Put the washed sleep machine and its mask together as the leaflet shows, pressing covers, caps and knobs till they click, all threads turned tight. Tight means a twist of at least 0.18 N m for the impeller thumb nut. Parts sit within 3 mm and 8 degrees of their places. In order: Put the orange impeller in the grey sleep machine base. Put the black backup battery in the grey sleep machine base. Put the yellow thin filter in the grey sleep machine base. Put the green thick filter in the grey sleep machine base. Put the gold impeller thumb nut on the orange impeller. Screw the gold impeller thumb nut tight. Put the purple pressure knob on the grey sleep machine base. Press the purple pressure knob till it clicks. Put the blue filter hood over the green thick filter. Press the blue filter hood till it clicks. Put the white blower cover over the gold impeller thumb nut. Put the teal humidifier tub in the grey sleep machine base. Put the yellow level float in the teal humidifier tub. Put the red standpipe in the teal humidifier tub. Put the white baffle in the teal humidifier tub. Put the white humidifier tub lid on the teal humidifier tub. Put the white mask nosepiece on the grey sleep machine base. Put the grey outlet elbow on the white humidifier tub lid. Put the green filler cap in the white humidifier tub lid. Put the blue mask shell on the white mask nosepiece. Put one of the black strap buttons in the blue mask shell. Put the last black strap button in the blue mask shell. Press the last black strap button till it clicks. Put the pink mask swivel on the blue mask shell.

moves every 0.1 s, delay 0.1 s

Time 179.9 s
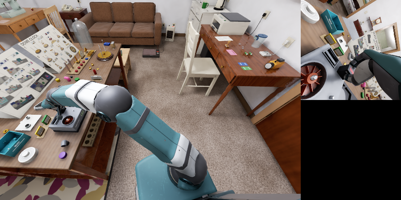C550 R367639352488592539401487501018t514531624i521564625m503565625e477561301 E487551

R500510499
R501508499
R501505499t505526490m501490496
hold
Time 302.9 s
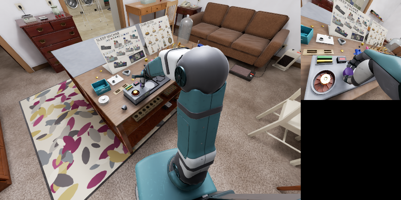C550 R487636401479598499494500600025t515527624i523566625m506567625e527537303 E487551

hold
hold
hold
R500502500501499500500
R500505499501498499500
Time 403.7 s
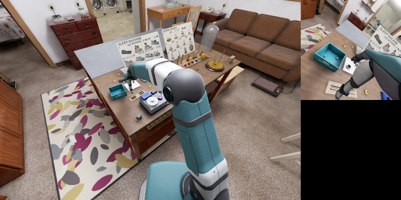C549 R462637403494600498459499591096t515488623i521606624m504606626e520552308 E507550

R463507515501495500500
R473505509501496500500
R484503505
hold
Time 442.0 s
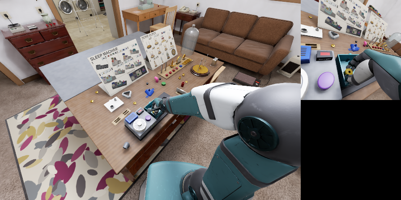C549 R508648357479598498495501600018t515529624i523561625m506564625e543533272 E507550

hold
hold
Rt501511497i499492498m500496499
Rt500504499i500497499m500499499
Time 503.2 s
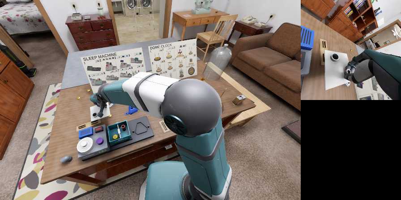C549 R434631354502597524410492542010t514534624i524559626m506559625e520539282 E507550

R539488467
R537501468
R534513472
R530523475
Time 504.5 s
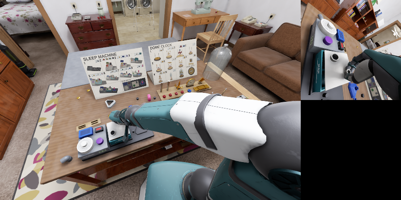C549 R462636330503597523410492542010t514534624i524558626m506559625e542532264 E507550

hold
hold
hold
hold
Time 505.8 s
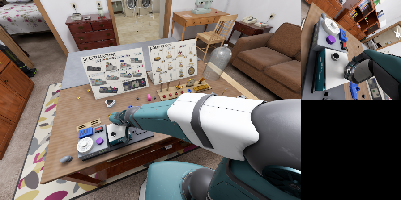C549 R462638330504597524409494540010t515534624i524559626m506560625e540532265 E507550

R501505501
R501505501
R501505501501500501500
R500504501t502510497
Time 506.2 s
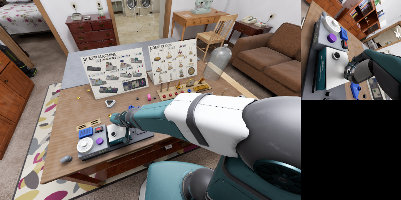C549 R462640330504597524409494540010t514534624i524559626m506560625e539532267 E507550

R501504501
Rt502512496i498492497
hold
hold
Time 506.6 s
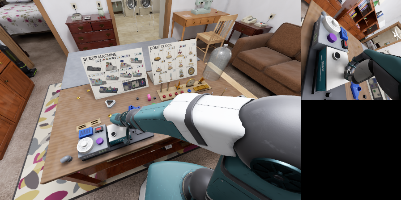C549 R462641330503597525409492540011t514533624i524558625m506560626e539532267 E507550

Rt501506498i499497499m500498499
Rt501500500i501500500m500500501
Rt500498500i500502500m500502500
Rt500496500i500505500m500504500
Rt500493500i500510500m500508499
Rt501492501i500511501m500506500
Rt501491501i500510501
Rt502491501i500507501
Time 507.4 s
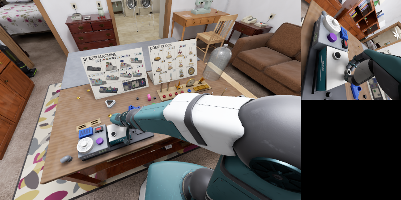C549 R462641330503597525409493540020t514530624i524564625m506567625e539532267 E507550

hold
R501501500t502493501i501504500
R501498500t501496501
R500495500t501504500i500498500m500497499
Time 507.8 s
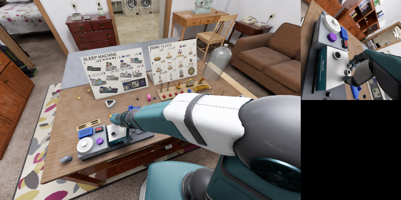C549 R462641330503597525409493540028t515525624i523570625m506567625e539532267 E507550

R500493500t501510498i499494499m500495498
R500492500t501513497i499492499m500494498
R500494500t499498501i500499501m500502501
Rt499494502i501501501
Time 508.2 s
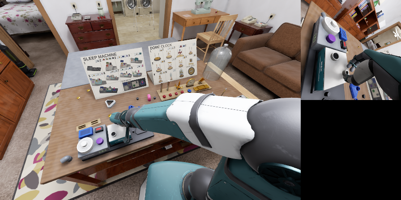C549 R462638330503597525409493540017t516533623i523566625m506563624e540532266 E507550

hold
hold
R499500498497502501500t500506500i500494500m500495500
R497500496495505502500
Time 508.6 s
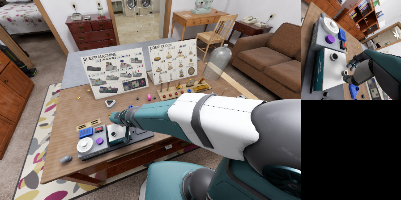C549 R462638330503597525409493540024t515527625i524567626m506566625e541532265 E507550

R495500493492508504500t500506500i500494500m500495500
R493501490489511505500t500503499m500498499
R492502490489512505500t501512496i499493498m500494498
R493503492490510505500t500505499i499497499m500497499
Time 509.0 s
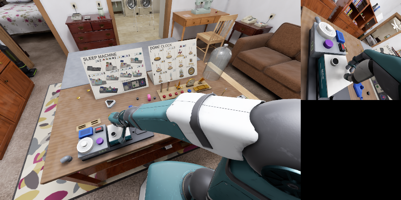C549 R460638327501599513414494551012t515534624i524560626m506561625e540532265 E507550

R496505494494507503500t501512496i499493498m499494498
R498507496497503502500t502517493i498491497m499492496
R499508498t500498501i500501501m500500501
R500508500t499490504i501505502m501504503
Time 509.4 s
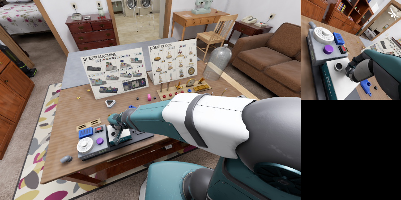C549 R458640324496600503421495561000t516545621i523554624m506554623e539532266 E507550

R500508500500500500500i501504501
R501509500
R501511500t499491503i501504501m500502501
R501514500t499490503i501504501
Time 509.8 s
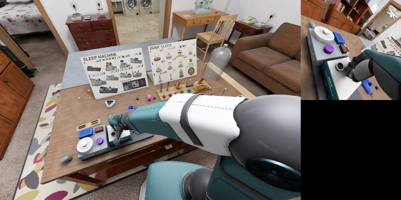C549 R457642324495600503421494561000t516542623i523556625m507557625e537533268 E507550

R501515500t499489503m500503501
R501516500t499487503
Rt499486503m500503501
Rt499485503i501504501m500503501
Rt500484504
Rt500483505i501505502m500504502
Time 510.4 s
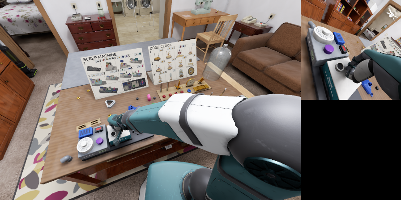C549 R457642324495600504421494561002t515541622i524557625m506558625e537533268 E507550

Rt500494502i500502500m500500501
R502514499t501502500i499498500m500496499
R502512499t501507497i499494498m500494497
R502506499t501507498
R503499499t501505498i499495498m500498499
R504489498t499491503i501503501m500505502
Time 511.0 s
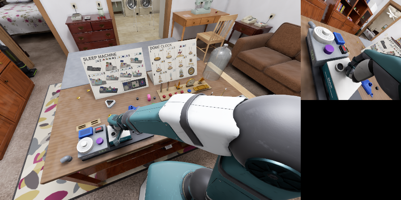C549 R457641324495600503421494561000t516545621i523556624m506553623e537532267 E507550

R502480499
R500480500m500504502
R500485501
R500492501
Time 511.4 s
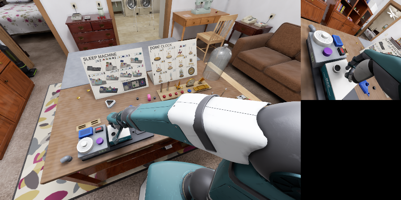C549 R458635323496600503421495561006t515537624i524558625m506558625e542532264 E507550

R500497500
hold
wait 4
R500501500
hold
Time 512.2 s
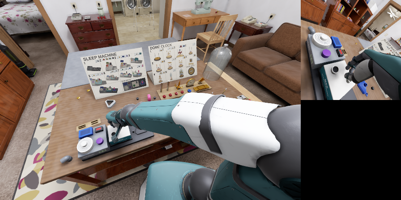C549 R458633323496600503421495561007t515536624i524558625m506558625e543532263 E507550

hold
hold
Rt500491500i500509500m500509500
hold
hold
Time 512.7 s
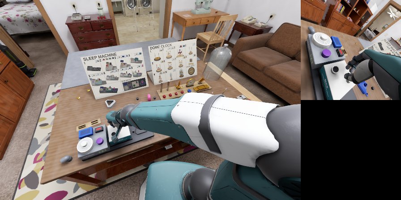C549 R458633324496600503421495561016t515532624i524563625m506563625e543532263 E507550

hold
hold
hold
R501501501501499499500
R502502502502497499500
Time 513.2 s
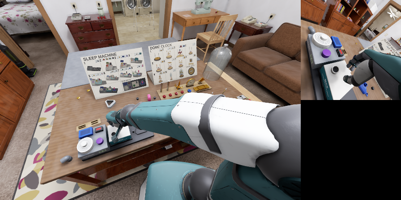C549 R458633324496600503421495561025t515527624i524567625m506567625e543532263 E507550

R503504505505495498500
R505507508508491496500
R506509510510489495500
R507510510511489495500
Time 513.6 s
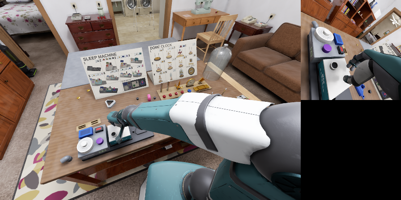C549 R460636326500599512415494552025t515527624i524567625m506567625e542532264 E507550

R506510509509491496500
R504510506506494497500
R502508503503497498500
R501506501
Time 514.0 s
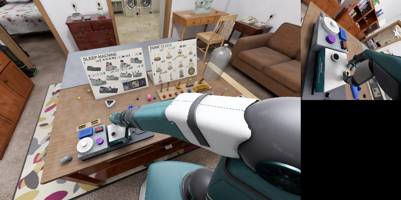C549 R462640330504597523409493541025t515527624i524567625m506567625e540532266 E507550

R501503501
hold
Rt500499501
R500501500
Rt500499501
Rt500504500i500496500m500495500
Rt500505500
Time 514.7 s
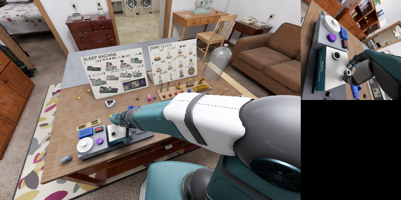C549 R462641330504597524409494541025t515528624i524567625m506567625e539532267 E507550

Rt500505500i500495500m500495500
Rt500505500i500495500m500495500
Rt501505500i500495500m500495500
Rt501506500i500495500m500495500
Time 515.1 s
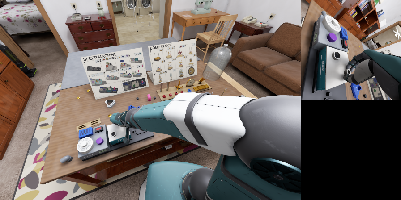C549 R462641330504597524409494541016t514531625i524562625m506561625e539532267 E507550

Rt501507500m500499500
Rt501507498i499498499m500498498
Rt502513495i498495498m500495497
Rt503519493i498492497m499491496
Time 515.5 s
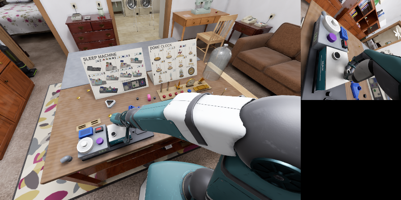C549 R462641330504597524409494541011t514533625i524559626m506559625e539532267 E507550

Rt503519493
Rt503519493i498491497
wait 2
R500500500
R500498500
R500497501
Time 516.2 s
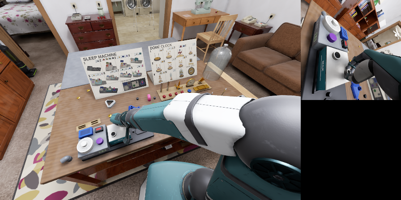C549 R462641330504597524409494541009t514534624i524559625m505557625e539532267 E507550

R500496501
hold
Rt502515495i499491497m501494497
Rt502517495m500493497
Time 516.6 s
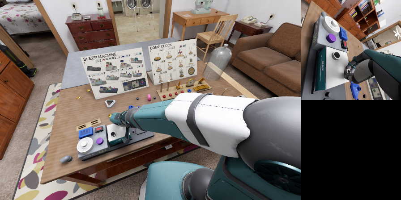C549 R462640330504597524409494541009t514535624i524559626m505557625e540532266 E507550

Rt502518494i498490496m500492496
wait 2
R501501500
R500503500
R500504500
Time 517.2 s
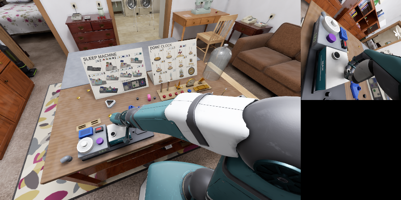C549 R462640330504597524409494541009t514535624i524559625m506558625e539532266 E507550

R500504500
hold
hold
Rt501509497i499495498m500496498
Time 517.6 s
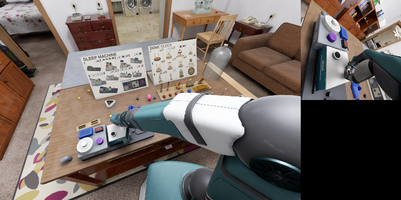C549 R462641330504597524409493541009t514534624i524559625m506557625e539532267 E507550

Rt501500500i501500500m500499500
Rt500498500i500502500m500502500
Rt500496500i500505500m500504500
Rt501493500i500509500m500509500
Rt501492500i500509500m500508500
Rt502492500i499508500m500505500
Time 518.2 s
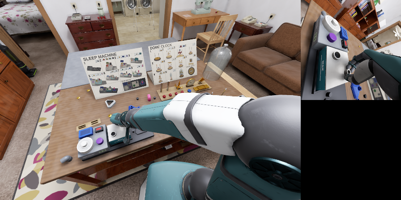C549 R462641330504597524409493541016t513532624i524563625m506562625e539532267 E507550

Rt502492501i499505501
Ri500499501
R501501499t502494501i500497500
R501497499t502498501i500499500m500499500
